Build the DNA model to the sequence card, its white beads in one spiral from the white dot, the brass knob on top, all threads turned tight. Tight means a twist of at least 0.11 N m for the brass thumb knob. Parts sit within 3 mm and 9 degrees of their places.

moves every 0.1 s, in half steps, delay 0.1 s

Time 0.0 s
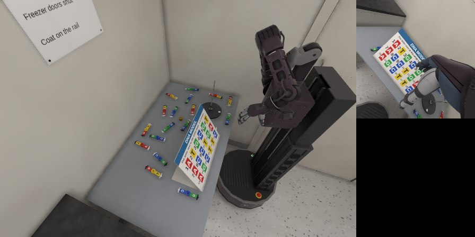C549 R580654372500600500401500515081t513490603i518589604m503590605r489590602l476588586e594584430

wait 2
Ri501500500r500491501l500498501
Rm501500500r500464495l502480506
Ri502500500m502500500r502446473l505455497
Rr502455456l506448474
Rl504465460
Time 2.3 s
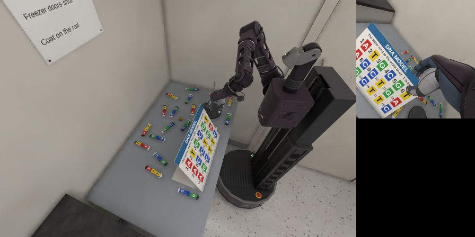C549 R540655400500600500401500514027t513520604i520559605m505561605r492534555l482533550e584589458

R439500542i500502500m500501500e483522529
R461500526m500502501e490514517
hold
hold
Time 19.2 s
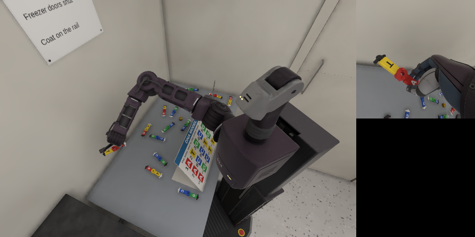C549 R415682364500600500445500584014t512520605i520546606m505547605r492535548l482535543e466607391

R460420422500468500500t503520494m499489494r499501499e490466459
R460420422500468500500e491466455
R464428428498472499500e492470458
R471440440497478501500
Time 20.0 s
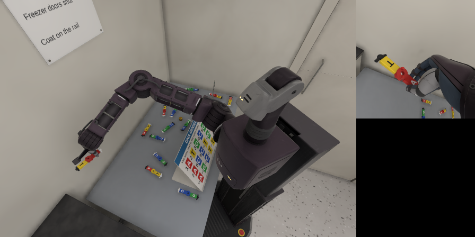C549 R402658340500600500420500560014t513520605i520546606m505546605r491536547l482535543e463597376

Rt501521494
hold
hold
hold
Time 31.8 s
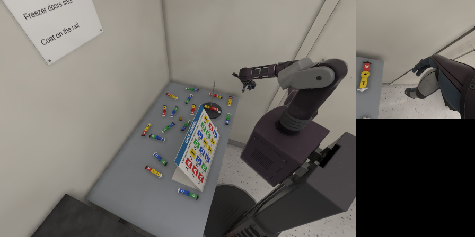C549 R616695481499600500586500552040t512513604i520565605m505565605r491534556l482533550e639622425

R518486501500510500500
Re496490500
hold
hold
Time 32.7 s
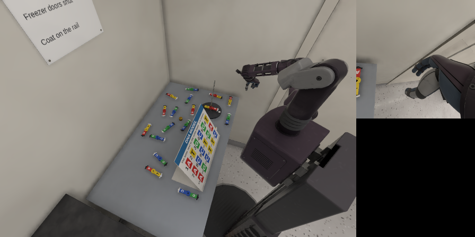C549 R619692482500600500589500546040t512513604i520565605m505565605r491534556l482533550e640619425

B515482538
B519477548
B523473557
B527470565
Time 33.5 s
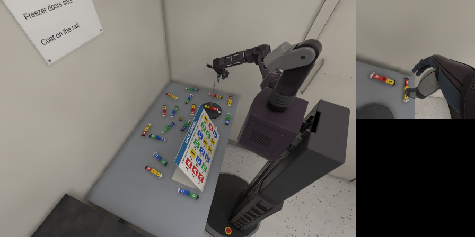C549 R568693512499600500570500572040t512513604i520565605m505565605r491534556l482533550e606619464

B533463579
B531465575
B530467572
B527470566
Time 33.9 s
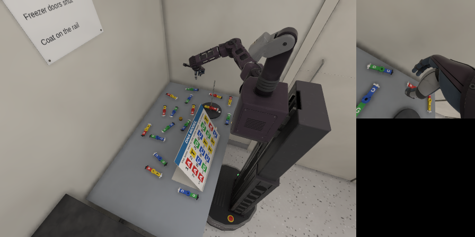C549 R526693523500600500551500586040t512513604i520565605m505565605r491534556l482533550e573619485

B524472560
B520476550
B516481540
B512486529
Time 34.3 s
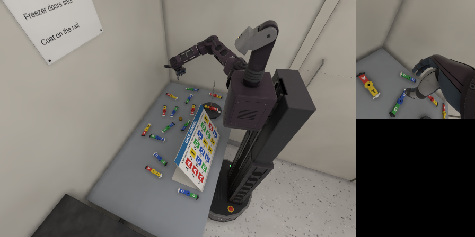C549 R492693524500600500535500594040t512513604i520565605m505565605r491534556l482533550e546619496

B507491519
B503496508
hold
hold
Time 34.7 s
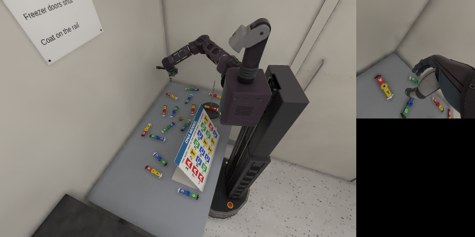C549 R480693523500600500529500596040t512513604i520565605m505565605r491534556l482533550e536619499

hold
hold
hold
R502508498e500510500
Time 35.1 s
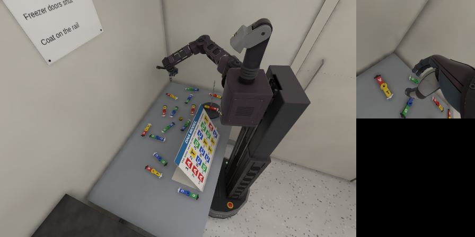C549 R481693523499600500529500596040t512513604i520565605m505565605r491534556l482533550e536619499

R502524498e500528500
R502540498e500544500
R500550498e500554500
R500552498e500554500
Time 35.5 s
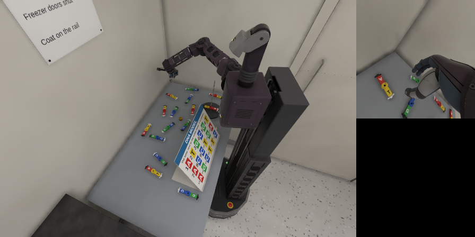C549 R481698523500600500529500596040t512513604i520565605m505565605r491534556l482533550e536624499

R502546498e502550500
R502532498e502538502
Re500516500
hold
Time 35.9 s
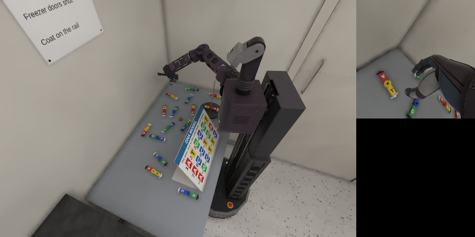C549 R481707523500600500529500596040t512513604i520565605m505565605r491534556l482533550e536634499

hold
hold
R502500498
R502508498500506500500
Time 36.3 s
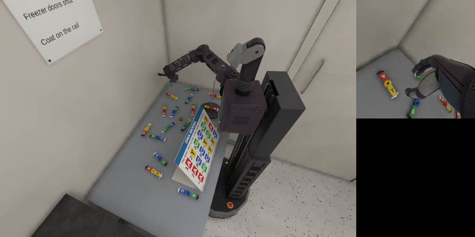C549 R481707523500600500529500596040t512513604i520565605m505565605r491534556l482533550e536634499

R502518500500514500500
R502530500500524500500
R502538500500528500500
R504546499500532500500
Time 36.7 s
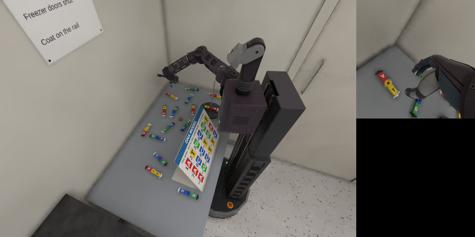C549 R481712524500600500540500592040t512513604i520565605m505565605r491534556l482533550e533635497

R504550499500532500500
R504562499500528500500
R504572499500522500500
R502568500500514500500
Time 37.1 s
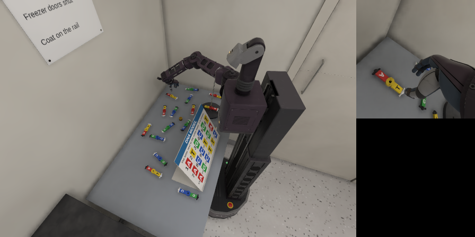C549 R482723524500600500558500582040t512513604i520565605m505565605r491534556l482533550e526642493

R502554500
R502530498
hold
hold
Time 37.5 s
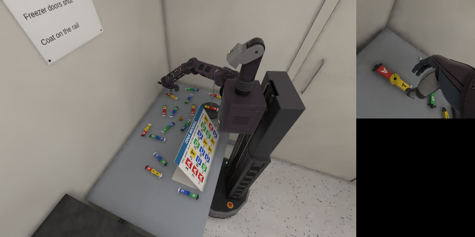C549 R482733524500600499561501579040t512513604i520565605m505565605r491534556l482533550e521650489

R502498498
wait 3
R500498500
hold
R500498498
hold
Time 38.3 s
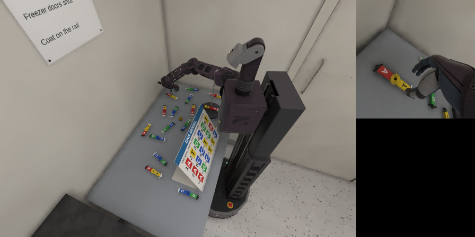C549 R482733524500600500561501579040t512513604i520565605m505565605r491534556l482533550e521650489

hold
R503520495t500502500i500499500
R503542495502498500500t501508499i499496499m500497499r500500499l501500499
R503552495t500502500i500499500m500499500r500499500l501500500
R501546496t500508499i499495499m500496499r500500499l500500499
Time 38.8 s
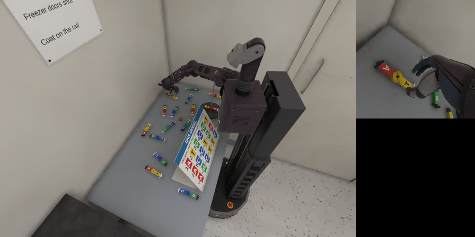C549 R482738524500600500560500580035t513517604i520563605m505564605r491534555l482533550e520653488

R502534498t500500501i500498501m500497501r500500501l500500501
R502522500t500505500i500497500m500498500r500500499l500499500
R502510498t500498501m500499501r500500501l500500501
R502502498t500499500
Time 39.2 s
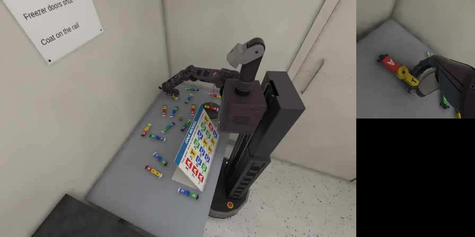C549 R482745524500600500560500580029t513520604i520561605m505561605r492534555l482533550e518660484

hold
hold
Rt500505500i500496500m500495500
Rt500504500
Rt500504500i500496500m500495500
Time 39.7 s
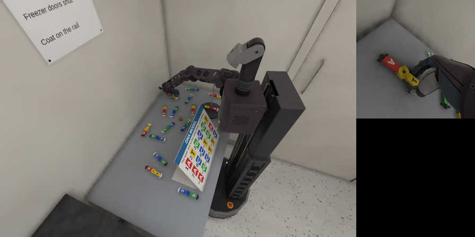C549 R482745524500600500560500580026t513520604i520558605m505559605r492534556l482533551e518660483

Rt500504500i500496500m500495500
Rt500504500i500496500m500495500
Ri500496500m500495500
Rt500499500i500495500m500499500
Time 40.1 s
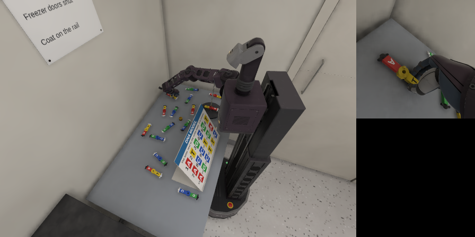C549 R482745524500600500560500580017t513524605i520554605m505553606r492534556l482533551e518660483

Rt500505499i500499500m500498499r500500499l500500499
Rt501513496i499496498m500495497r500500498l500500498
Rt502521493i499494497m500491496r500500497l501500498
Ri499492497m500491496l501500498
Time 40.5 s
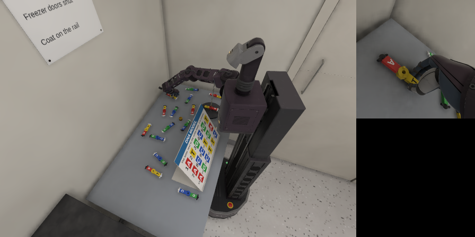C549 R482745524500600500560500580015t513525604i520553605m505552605r492534555l482533549e518660483

R502496498i499491497m500490496r500500498l501501498
R502482498r500500498e497482507
R502460498r500500498l500500498
R497436488500496500500r500500498l500500498
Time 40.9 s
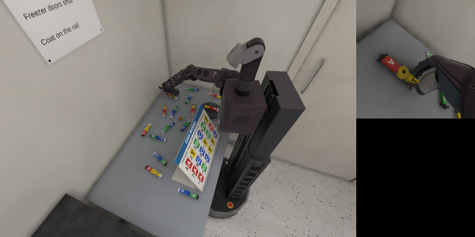C549 R482743524500600500560500580014t513526604i520552605m506552605r492534552l482534547e518659484

R493416471500488500500
R486408448500478500500r500500498l500500498
R478414429500468500500
R473424418500462500500e509442512
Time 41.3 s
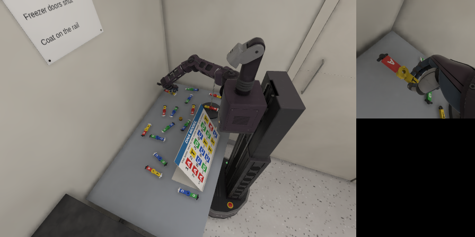C549 R479725515499600501549500587014t513526604i520552605m506552605r492534550l482534545e523643492

R472432414500460500500r500501498l500501498
R472436412500460498500
R472440412500460498500e480434484
R470440414500460498500e477434479
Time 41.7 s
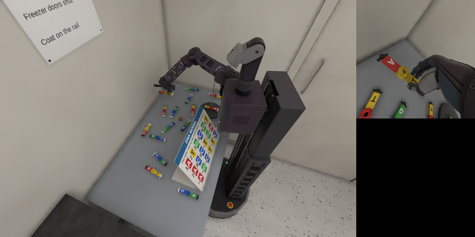C549 R474714500499600501526499596014t513526604i520552605m506552605r492534548l482534543e523634492

R470440412498460500500e479444478
R472440412500460500500r500501499e480448476
R474442414500460500500e480452474
R472442414500460498500e482456473
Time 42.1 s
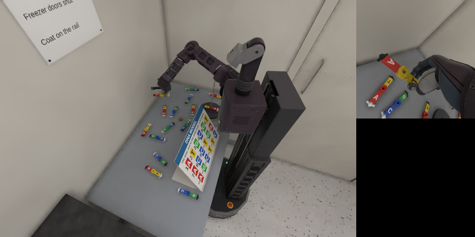C549 R468702483499600501499499600014t513526604i520552605m506552605r492535547l482535543e518622487

R470442412498460498500e480448466
R472440412500460500500e478440458
R472440414500462500500e482446459
R472440414500460500500e486456464
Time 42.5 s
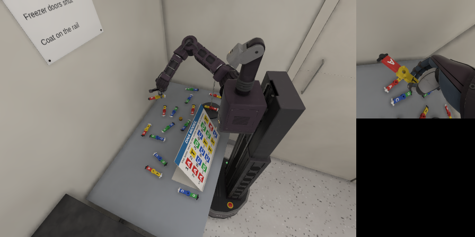C549 R462691466500600501471499596014t513526604i520552605m506552605r492535547l482535543e514612480

R473442416500460500500e489464468
R472440414500460500500e491466467
R472440412498460500500e490468465
R476448421498464500500
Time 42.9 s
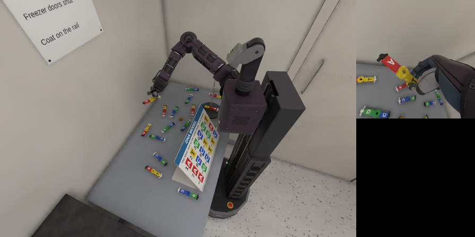C549 R456679449500600501446499584014t513526604i520552605m506552605r492535547l482535543e511604473

R481456437500472500500
R488472458500482500500
R495486479500490500500
hold
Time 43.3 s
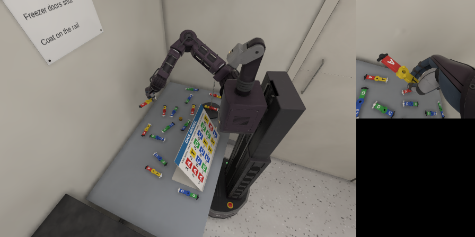C549 R453671438500600501432499573014t513526604i520552605m506552605r492535547l482535543e510599467

Rt503518493r499501500
hold
R502496498
R502488498e502488500
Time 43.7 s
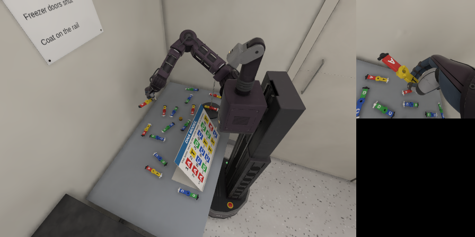C549 R452671438500600500431500573014t514526604i520553605m506552605r491536547l482535543e510599467

R502472498e502472500
R502456498e502458500
R502446498e502452502
R502446498e502452502
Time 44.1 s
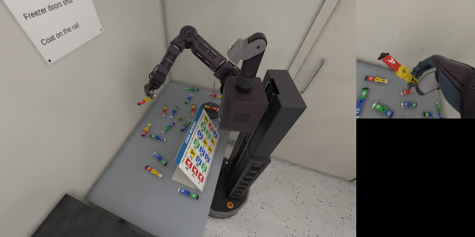C549 R452665438500600500431499573014t514526604i520553605m506552605r491536547l482535543e510594467

R502454498e500456502
R502468498e496462501
hold
hold
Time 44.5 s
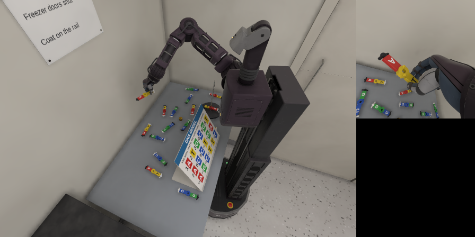C549 R452657438500600500431500573014t514526604i520553605m506552605r491536547l482535543e510585467

hold
Rt501518494
hold
hold
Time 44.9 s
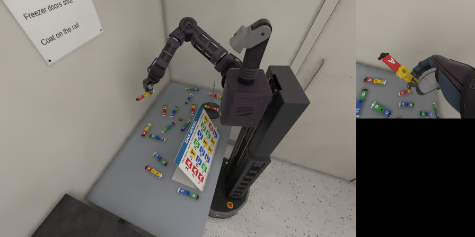C549 R452657438500600500431500573014t514526604i520553605m506552605r491536547l482535543e510585467

B495499495
B485497483
B473494468
B461492455
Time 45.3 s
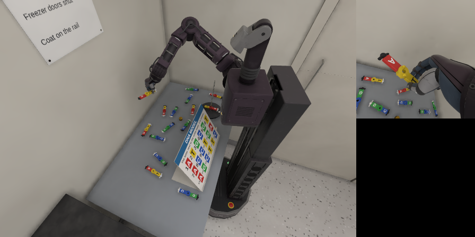C549 R457658442500600501434500575014t514526604i520553605m506552605r491536547l482535543e514585469

B451491445
B444490436
B439490429
B437490427
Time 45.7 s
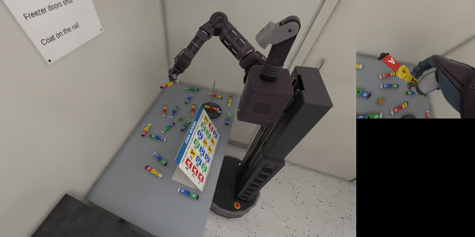C549 R493657463500600500448500585014t514526604i520553605m506552605r491536547l482535543e549584479

B437490428
B439490430
B446491438
Rt500518494m499492497 B454491447
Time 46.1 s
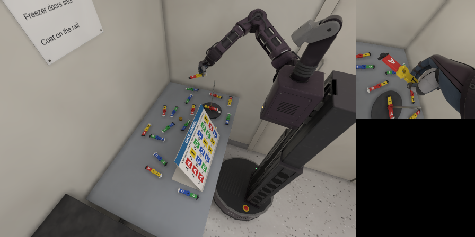C549 R538657479500600500467500594014t514526604i520553605m506552605r491536547l482535543e596585482

B464493458
B476495472
B488498486
hold
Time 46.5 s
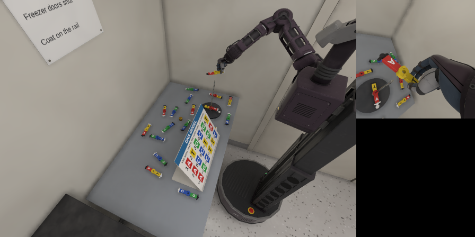C549 R564656483500600501478499597014t513526604i520552605m506552605r491536547l482535543e625585480

hold
hold
hold
hold
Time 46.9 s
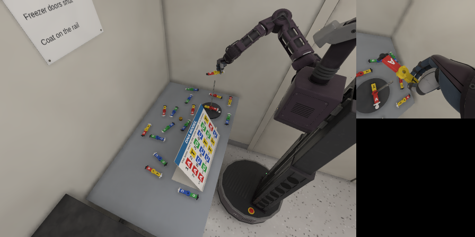C549 R562657484500600500478500598014t513526604i520552605m506552605r491536547l482535543e627585479

hold
hold
hold
hold
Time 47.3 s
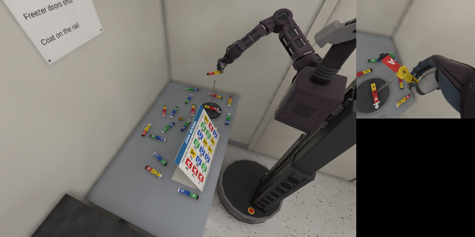C549 R563657483500600500478500598014t513526604i520552605m506552605r491536547l482535543e627585479

hold
R502518496
R500538494
R500548494
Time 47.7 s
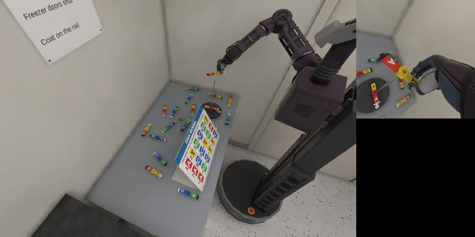C549 R563660483500600500478500598014t513526604i520552605m506552605r491536547l482535543e626587480

R500546494
R502530493
hold
hold
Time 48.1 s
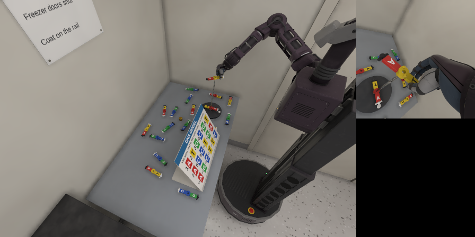C549 R563667483500600500478500598014t513526604i520552605m506552605r491536547l482535543e624590481

hold
hold
R500502500500498500500
R500506500500496500500
R500510497
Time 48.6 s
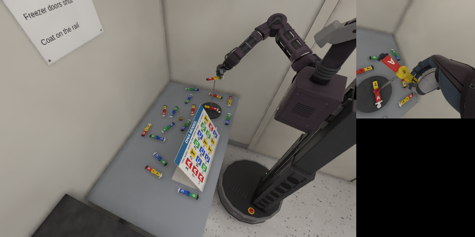C549 R563667483500600500478500597014t513526604i520552605m506552605r491536547l482535543e624590481

R500510497
R500512497
R500516497
R500518497
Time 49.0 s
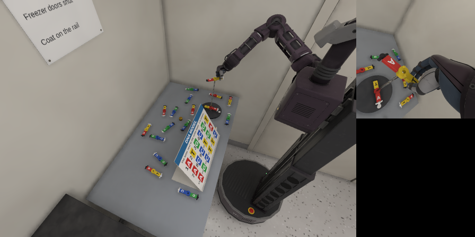C549 R563669483500600500476500597014t513526604i520552605m506552605r491536547l482535543e623592481

R500518497e493504498
R500518497
R500518497
hold
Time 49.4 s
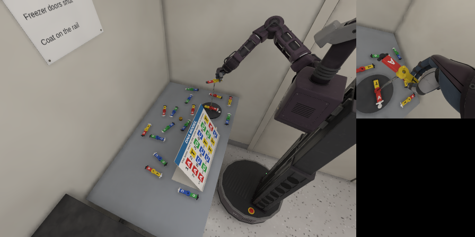C549 R563674483500600500476500597014t513526604i520552605m506552605r491536547l482535543e621594481

R500504497
Rt502518494i499492498m499490496
hold
hold
